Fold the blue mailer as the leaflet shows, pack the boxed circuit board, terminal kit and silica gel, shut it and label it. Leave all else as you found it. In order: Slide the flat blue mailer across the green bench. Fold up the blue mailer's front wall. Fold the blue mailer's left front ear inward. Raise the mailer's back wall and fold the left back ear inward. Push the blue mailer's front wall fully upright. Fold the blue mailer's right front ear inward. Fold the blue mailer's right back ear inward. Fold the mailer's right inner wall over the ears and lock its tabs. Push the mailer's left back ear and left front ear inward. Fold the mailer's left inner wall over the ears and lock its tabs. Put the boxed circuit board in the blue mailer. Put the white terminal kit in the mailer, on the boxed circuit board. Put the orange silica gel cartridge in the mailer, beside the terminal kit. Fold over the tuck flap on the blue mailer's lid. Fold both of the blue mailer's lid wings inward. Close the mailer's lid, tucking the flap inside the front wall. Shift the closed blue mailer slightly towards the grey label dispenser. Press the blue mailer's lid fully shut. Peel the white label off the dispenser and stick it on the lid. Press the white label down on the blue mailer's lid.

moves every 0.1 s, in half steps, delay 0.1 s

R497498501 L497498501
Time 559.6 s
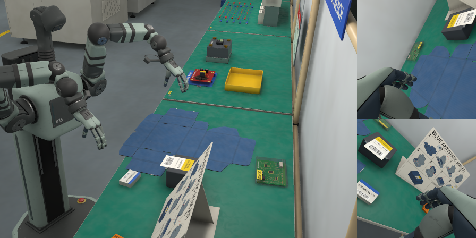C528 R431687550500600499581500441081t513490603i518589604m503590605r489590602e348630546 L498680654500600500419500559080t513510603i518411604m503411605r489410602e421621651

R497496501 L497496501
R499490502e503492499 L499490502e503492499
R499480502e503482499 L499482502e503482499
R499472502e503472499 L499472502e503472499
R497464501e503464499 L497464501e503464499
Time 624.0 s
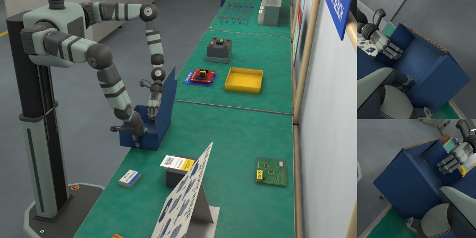C528 R461734619501600500524500597004t513532603i518548604m503549604r490549601e434622585 L472727674501600502518498598022t513482604i518449605m504447605r490444602e466617727

L500504504497498501500t502479494i499510496m500504498r500502499
L501506507493498501500t502479494i499512496m500505498r500502499
L501506507490500502500t502478493i499514495m500508497
L502506510487500505500
L501506512485500504500t502477493i499516495m500509497
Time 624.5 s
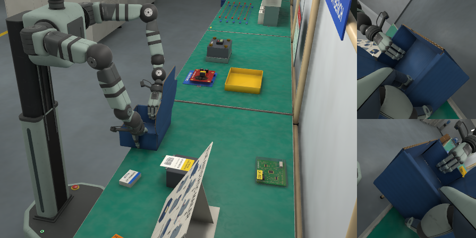C528 R461734619501600500524500597004t513532603i518548604m503549604r490549601e434622585 L472727675500600496518504598019t513479603i518448605m504447605r490446601e466619731

L501506512483498503500t502477493i499518494m500510496r500502500
L503506512483498503500
L502506514483498503500t503477492i500520492m501512495r500504499
L502506514486498502500i500522491m501513494r500505498
hold
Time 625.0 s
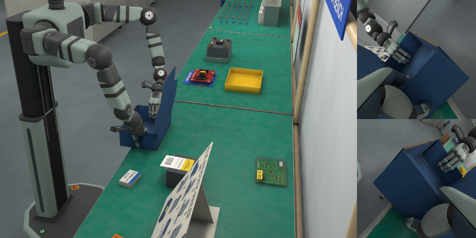C528 R461734619501600500524500597004t513532603i518548604m503549604r490549601e434622585 L473727677497598480517520596013t514474603i520448606m504447605r490445602e465625738

L499506506496500503500t502480492i494519491m500511494r500505499
L497502501t502478491i492518492m500508498r500501500
L497502501t502477490i491519491r500501500
L497502501500500500500t502476489i493521489m500509497r500502500
Lt504475488i496523488m500512495
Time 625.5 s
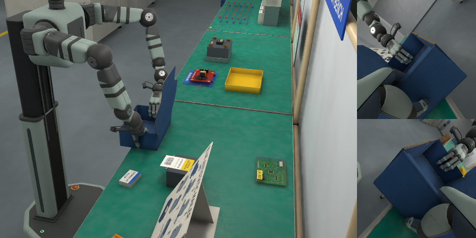C528 R461734619501600500524500597004t513532603i518548604m503549604r490549601e434622585 L473727678496597478517523596003t513469602i519454605m504452604r489449601e464626739

hold
Lr501503499
L503506499t505478491i498519491m503511495
L503512499503498499500t504483494i499516493m503509496r501501500
L501520498504498500500t504487496i498514494m502508496
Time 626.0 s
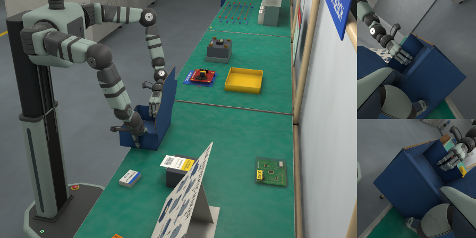C528 R461734619501600500524500597004t513532603i518548604m503549604r490549601e434622585 L473727677496597478517523596003t512470602i518455605m503453605r490451601e464626738

L501526498t503490497i499512495m501507497
L501528498504500500500t502491498i503509497m500506498r499500500
L500526500506500501500t501492498m500505498
L498524499506498501500t500492498m500504498
L497522501504498500500t500493498
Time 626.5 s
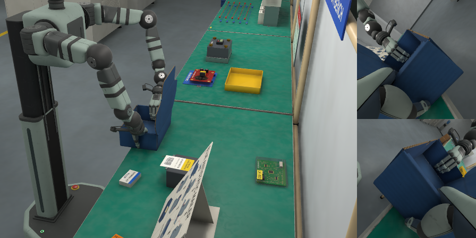C528 R461734619501600500524500597004t513532603i518548604m503549604r490549601e434622585 L473730677497598482518519597005t514472604i517456605m503454604r489451601e465628736

L496526503504500500500t500491497m500502499
L498530504506500501500i499507497
L497532505
L497534507506498501500t500491498
L497536507i500506498
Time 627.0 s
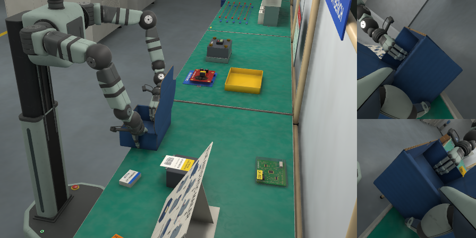C528 R461734619501600500524500597004t513532603i518548604m503549604r490549601e434622585 L473732676499599484518516597005t513474604i517457605m503455604r489451601e465628734

hold
L497532512502500505500
hold
hold
R496508498t504527485i498484493m500494497 L497520505t500488496i499506497
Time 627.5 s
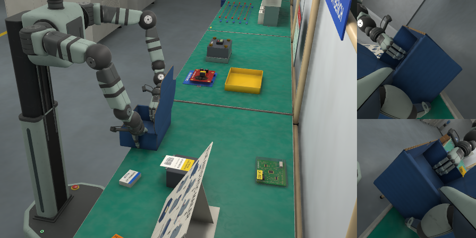C528 R461734619501600500524500597004t513532603i518548604m503549604r490549601e434622585 L473732676499599486518514597005t513475604i518458605m503455604r489451601e465627733

R503498499t504524488i499486495m500495498 L502508501t501482494i499510496m501503499
R521496497t503522490i500487495r500498500 L513502495t502481493i499511495r500501500
R538496494t503520491m501495498 L528500491t502480493i499512495m500504499
R541498493t503519491i499488495 L540498490
R541498493i500489495m501496498r500497499 L545498490497498501500
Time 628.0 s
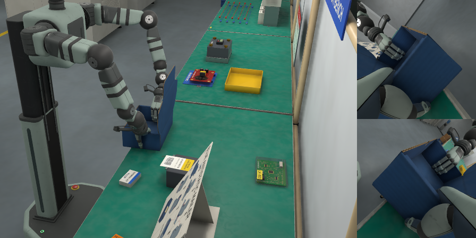C528 R467734618500600500524500597004t512532603i516548605m503549604r490550602e434623586 L478732675498599487518513598004t513474604i517457605m504456604r489452601e465627732

R541498493t503518492i501489496 L545500488
R541498493i501490496 L545500488
R543498494t502518493 L547500489
R541500493 L545500490
R524500496t502518493m500497499 L527500495
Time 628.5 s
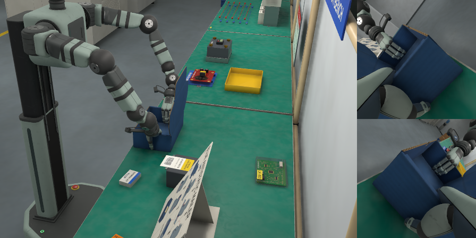C528 R479734615500600500524500597005t513532603i518548605m504549604r490550602e435629588 L491732672498599487517513598004t513474604i516458605m503456604r489452601e465633728

hold
L498500499
hold
Rt501513495i499493498m500497499r500498499 Lt501485495i500509496
Rt500505498i500498499m500499499r500499500 Lt500495499i500503499m500501500
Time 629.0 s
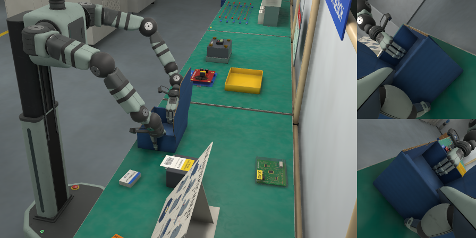C528 R481734615500600500524500597006t513531604i518549605m504550604r489550602e435630588 L493732672498599487517513598005t513475604i515458605m503456605r489452601e465634728

Rt500499500i500500499m500501500r500501500 Lt500501500i500499500m500499500
Ri500501500 L497500501r500499500
Rm500501500r500501500 Li500499500m500499500r500498500
Rt500499500i500501500m500501500r500502500 Lt500500499i500499500m500498500r500498500
Rt500497500i500503500m500503500r500503500 Lt500502500i500497500m500497500r500496500
Rt500491500i500508500m500507500r500507500 Lt500505500i500489500m500491500r500493500
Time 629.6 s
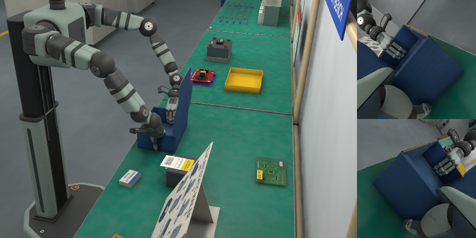C528 R481734615500600500524500597011t513529604i518552605m504552604r489552602e435630588 L493732672498599487517514598011t513478604i516455605m503453604r489449601e465634728

Rt500489500i500512500m500510500r500509500 Lt500509500i501485500m500488501r500490501
Rt500488501i500512501m500512501r500510500 Lt500510500i501485500m500486501r500489501
Rt500489501i499510501m500511501r500511500 Lt500510500i501487500m500487500r500488501
Rt500492500i499505500 Lt500507500i501491500m500490500r500491500
Rm500503500 Lt500505500r500495500
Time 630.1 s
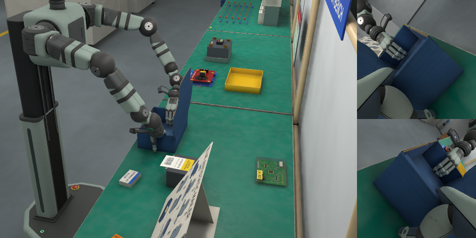C528 R481734615500600500524500597042t513513605i518567606m504567605r489567602e435630588 L493732672498599487517514598041t512489604i517435605m503435605r489433602e465634728

Lt500505500r500499500
hold
Lt500505500
R497496501
R497486501 L497492501
R499474502 L497484501
R499466502 L500472500t500500501
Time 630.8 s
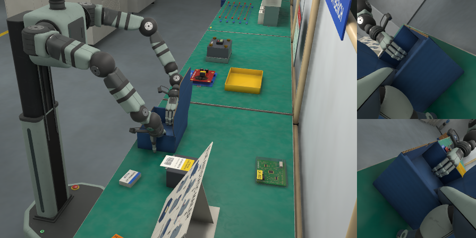C528 R481732615500600500524500597044t513511604i517567605m504568605r489568602e435627588 L493731672498599487517513598048t512494604i517433605m503432605r489432602e465632728

R497458501 L498464499t500497500
R496438500 L496450498t500496500
R496418498503500499500 L498436499497500501500t500496500
R493422492520500496500 L498424504493500501500e501450531
R489438486539498492500 L497424510483500503500
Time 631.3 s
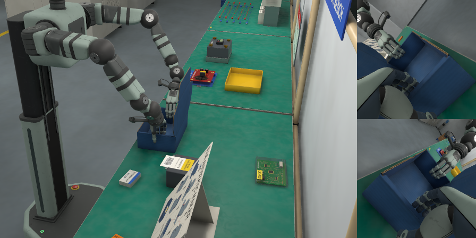C528 R481717615501600502524497597044t513511604i517567605m504568605r489568602e433613584 L493718672497599485517515597045t513490604i517433605m503432605r489432602e466620733

R486452478554498488500 L497432521464500505500
R486462473558498486500 L499448530452500508500
R490480480538500489500 L499472526466500506500
L498492513486500502500
L499498502
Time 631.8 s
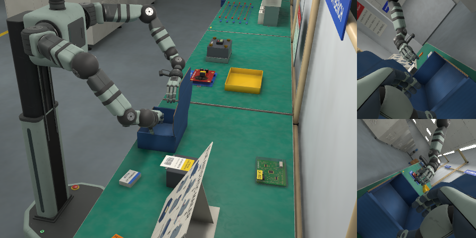C528 R480706611510591541522458588044t513511604i517567605m504568605r489568602e423626570 L493705676493591459515542590044t513489605i517433605m503432605r489432602e463623746

R497500501
hold
hold
R493498501 L495498502
R493498501
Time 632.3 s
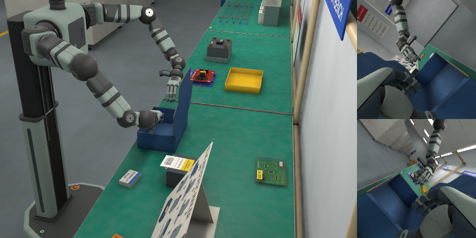C528 R479707611510591541522458588044t513511604i517567605m504568605r489568602e423626570 L493705676493591458515543589044t513489605i517433605m503432605r489432602e462624747

L495498502
R496498500
L497498501
R497498501
R491486482503510512500 L495486496499490511500
R478464443508530539500 L490462484498470532500
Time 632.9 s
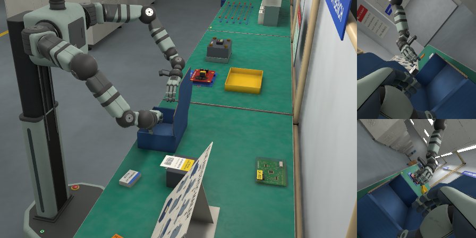C528 R479706611510591541523458588044t513511604i517567605m504568605r489568602e422625568 L493705676492590458514543589044t513489605i517433605m503432605r489432602e462623747

R467448411513546561500 L485442475495452547500
R461442400516554568500 L482434472495446553500
R470446401516558563500 L481434471494446555500
R489452411515562561500 L482432472492446554500
R519464427513566557500 L482430472493444552500
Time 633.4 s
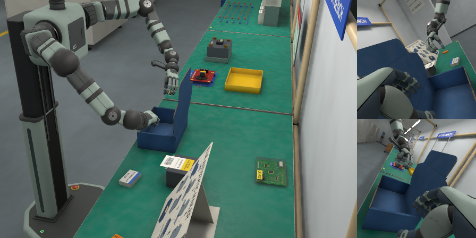C528 R471693587484582555577475559044t513511604i517567605m504568605r489568602e406616556 L488689669474581448457539581044t513489605i517433605m503432605r489432602e458614757

R561478447507570550500 L481428471491444551500
R593488462502572543500 L478422467489442546500
R609494472501574536500 L476416466489438541500
R613496476501576529500 L478414472485436535500
R611498480502578523500 L483416485483434527500e487468509
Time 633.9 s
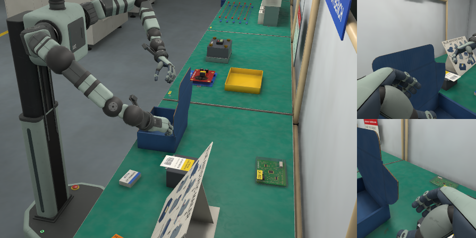C528 R492689574493572569599511498044t513511604i517567605m504568605r489568602e411615559 L483668660476564427410514542044t513489605i517433605m503432605r489432602e453604763

R605500499508576524500 L495424506480432519500
R590500534519572525500 L511436536477428511500
R570502571529562527500e545514541 L525448559474428503500
R547502602535550530500 L532452568471428495500
R526502599531536528500 L527460559471440491500
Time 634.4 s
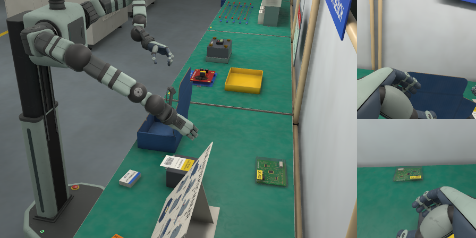C528 R516689581522562575574540446044t513511604i517567605m504568605r489568602e423617569 L487650666521546414403503478044t513489605i517433605m503432605r489432602e449598766

R513500566521520517500 L518472537480464491500
R505500536510512507500 L510486520489482495500
R502498523506508505500 L506490512491488496500
R500498522506506505500 L500494504490490497500e510472469
R501498525506508505500 L498496504491490496500e518412416
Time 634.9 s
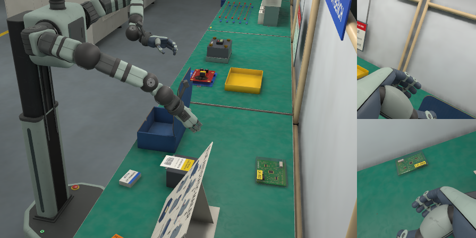C528 R520689596528554580559557442044t513511604i517567605m504568605r489568602e426617573 L492644674546531417412502452044t513489605i517433605m503432605r489432602e450597764

R501500525506508505500 L507488514492488494500e509382383
R501500521506508505500 L510484520493486492500e497404390
R501500521506508505500 L508486520492486494500e492444419
R503498526506508505500 L504490520492488494500e498476457
R506498543509514509500 L510486529485482490500e499480455
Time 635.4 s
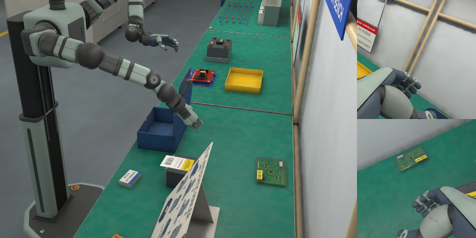C528 R521689602531550581551563441044t513511604i517567605m504568605r489568602e428617576 L494641678556523421418502443044t513489605i517433605m503432605r489432602e449576741

R513500575516524517500 L521472548472470480500e500482440
R515500589520528518500 L526464552467466476500
R509500555513520510500 L515478534479480483500
R502498519 L504494515
hold
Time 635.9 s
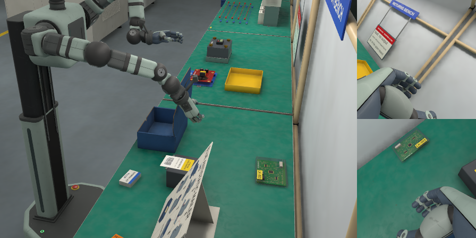C528 R525689617540544580533574442044t513511604i517567605m504568605r489568602e433618583 L500635688573500431431500427044t513489605i517433605m503432605r489432602e449573731

hold
hold
hold
hold
L499500502
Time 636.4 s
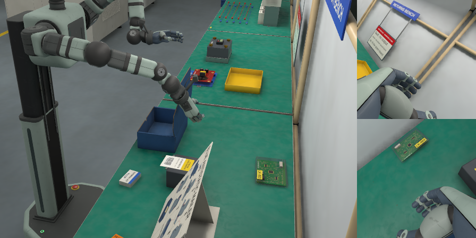C528 R525689617540544580534574442044t513511604i517567605m504568605r489568602e433618583 L500635688573500432432500427044t513489605i517433605m503432605r489432602e449573731

R496498500 L499500502500498500500
L497500501
L497500501500500500500
hold
B502499500
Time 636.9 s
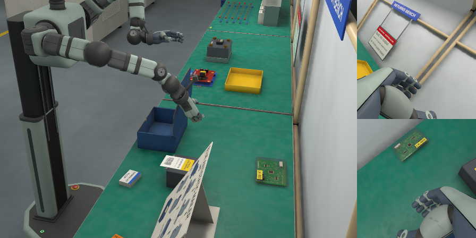C528 R525689617540544580534574442044t513511604i517567605m504568605r489568602e433618582 L500635688573500432432500427044t513489605i517433605m503432605r489432602e450573732

B508496500
B516493500
B524489500
B531486500
B537483500
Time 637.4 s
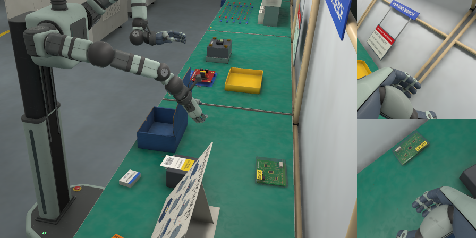C528 R531689612541544580534574442044t513511604i517567605m504568605r489568602e441619577 L507635683573500432432500427044t513489605i517433605m503432605r489432602e458574725

B542481499
B546479499
B549478500
B550477500
B551477500
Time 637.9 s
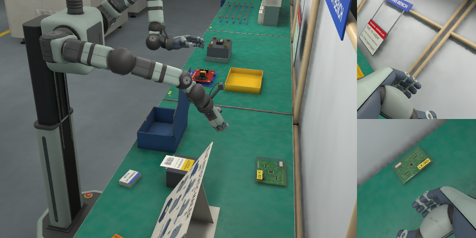C528 R552689595541544580534574442044t513511604i517567605m504568605r489568602e462618560 L528635667573500432432500427044t513489605i517433605m503432605r489432602e480574709

B551477499
B550478499
B547478500
B543480500
R495496502500500500500 B539482500
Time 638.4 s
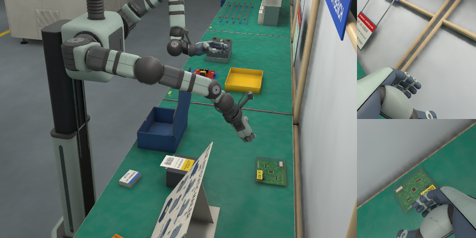C528 R575689577540544580533574442044t513511604i517567605m504568605r489568602e485618542 L551635648573500432432500427044t513489605i517433605m503432605r489432602e502573691

B533485499
B526488500
B519492500
B512495500
hold
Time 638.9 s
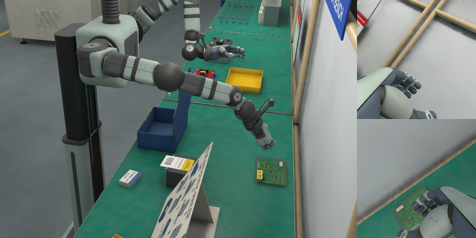C528 R588689567541544580533574442044t513511604i517567605m504568605r489568602e496618533 L564635638573500432432500427044t513489605i517433605m503432605r489432602e513573682

hold
L498504499499502502500 B500500500
R498506504 L517532475503514512500
R503516504 L539566446507528523500
R504520502 L547578438506532529500e533580580
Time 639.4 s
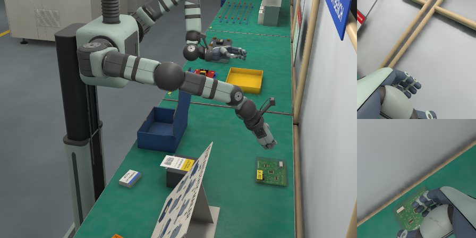C528 R588690567541544580533574442044t513511604i517567605m504568605r489568602e497619534 L566639634568505427427497432044t513489605i517433605m503432605r489432602e517578685

R501518503 L542570445505530531500e524592602
R496514503 L539564450507528532500e517576566
R494514504 L538570443511530538500e519546507
R494518499 L542576431513528546500
R497520496 L546578427513524553500
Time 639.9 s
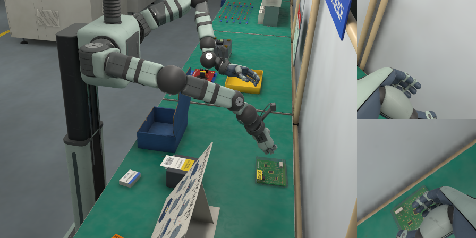C528 R588695568541544580533574442044t513511604i517567605m504568605r489568602e497622535 L577660617540528412415476454044t513489605i517433605m503432605r489432602e523594694

R499522497 L549580426511518556500
R497520501 L545580428510510558500
R496518503 L542580431503498559500
R496516503 L539578432493488556500
R496518503 L531580444489484546500
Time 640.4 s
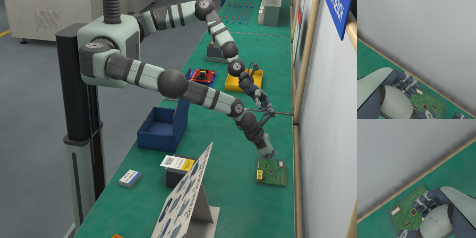C528 R589701568541544580533574442044t513511604i517567605m504568605r489568602e498626537 L589682597512547412434438458044t513489605i517433605m503432605r489432602e529607671

R497518501 L517582468492488527500
R497518501 L504582491497494510500
R496518505 L498582499
R496512505 L497566501
R496506500 L496534503
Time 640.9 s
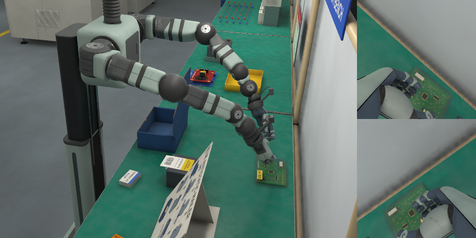C528 R589706568541544580533574442044t513511604i517567605m504568605r489568602e498630539 L593704590510545411449425457044t513489605i517433605m503432605r489432602e529626661

hold
R496498500
hold
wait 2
L498496504
hold
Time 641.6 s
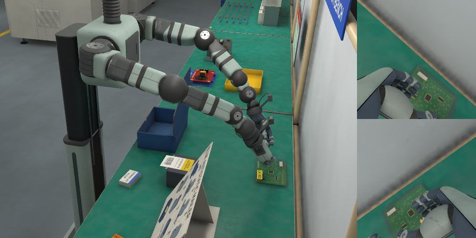C528 R589707568541544580533574442044t513511604i517567605m504568605r489568602e498630539 L593707590510545411449426457044t513489605i517433605m503432605r489432602e529627661

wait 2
Lt503498500i500497500
Lt523487499i501487499m500492501r500497500
Lt541468489i503470494m500473500r499483500
Lt541451475i504458483m500455492r498465493
Lt519443464i504463479m501455484r497460487
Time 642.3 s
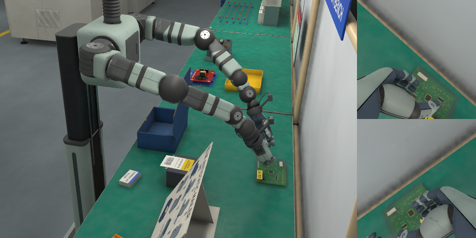C528 R589707568541544580533574442044t513511604i517567605m504568605r489568602e498630539 L593707590510545411449426457045t545470600i519411602m503414607r489421603e529627661

Lt495452467r497470485
Lt487471479m501488491r498484489
Lt491489492i501496496m500492493r499492493
Lt493496500m500494494r500494494
Rt503501501i500503500 Lt496498500
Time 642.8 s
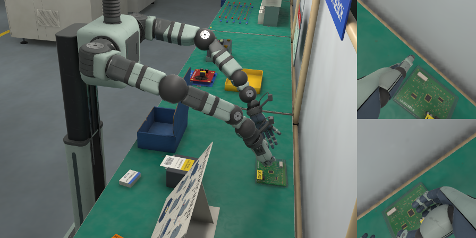C528 R589707568541544580533574442044t513511604i517567605m504568605r489568602e498630539 L593707590510545411449426457025t551414562i523380582m504373588r485382585e529627661

Rt521511500i501513499m500508501r500503501 Lt497499500
Rt540531490i503531493m500527500r499513500 Lr500499499
Rt542549476i504544481m500545492r497536493
Rt521557464m500545484r497541487
Rt493550465i502518487r497532485
